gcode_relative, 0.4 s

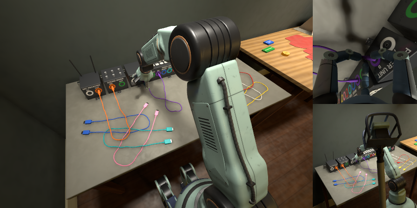R 624 13 47, 39 -1 -92, 92 -2 39, 25, tips 0 -17 130, 19 12 133, -19 12 133. Base. Camera 49 180 589, 56 -25 -79, -41 -91 0

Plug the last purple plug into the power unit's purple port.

G91 G1 X-32.7 Y-3.9 Z40.3 A0.1 B0.2 C1.5 S29.8
M100 (thumb) 0.0 1.8 0.5
